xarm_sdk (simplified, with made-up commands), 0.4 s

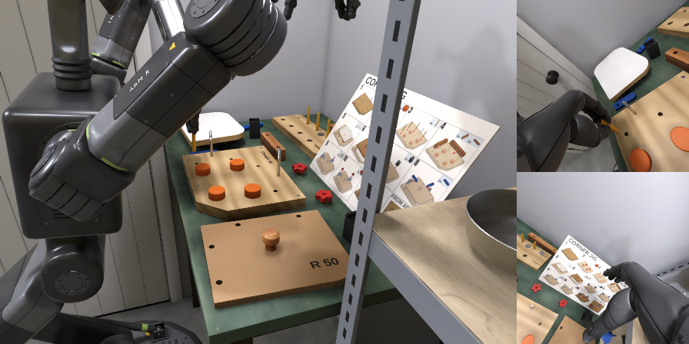R 492 -78 433, 0 0 -100, 100 0 0, 96, tips 15 -12 123, 21 106 124, 4 106 125, -13 107 122, -28 104 102. L 275 164 136, 0 5 -100, 0 -100 -5, 0, tips 15 -40 124, 24 -55 126, 6 -51 124, -10 -43 56, -22 -42 51. Base. Camera 159 -761 492, 27 84 -47, 95 -30 1
right.set_servo_cartesian([492.2, -77.7, 433.3, -179.9, -0.1, 90.0])
right.set_gripper_position(850)
right.move_thumb(15.0, -12.1, 123.1)
right.move_index(21.1, 105.7, 124.2)
right.move_middle(4.0, 106.3, 125.3)
right.move_ring(-12.5, 106.7, 121.6)
right.move_little(-28.1, 104.4, 102.2)
left.set_servo_cartesian([275.3, 163.7, 135.6, -177.4, 0.1, 0.1])
left.set_gripper_position(0)
left.move_thumb(15.3, -39.9, 123.6)
left.move_index(23.8, -55.2, 125.5)
left.move_middle(5.7, -51.2, 124.0)
left.move_ring(-10.1, -43.1, 56.2)
left.move_little(-22.2, -41.7, 51.0)
base.move(0.0, 0.0, 0.0)

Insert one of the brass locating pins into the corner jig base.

right.set_servo_cartesian([492.3, -77.7, 432.9, -179.9, -0.1, 90.0])
right.move_thumb(14.9, -12.0, 123.1)
left.set_servo_cartesian([274.6, 163.4, 106.9, -177.7, 0.3, 0.1])
left.move_thumb(16.1, -46.8, 121.0)
left.move_index(22.7, -49.6, 123.7)
left.move_middle(5.7, -48.9, 122.8)
left.move_ring(-10.3, -42.6, 56.0)
left.move_little(-21.6, -41.9, 51.7)
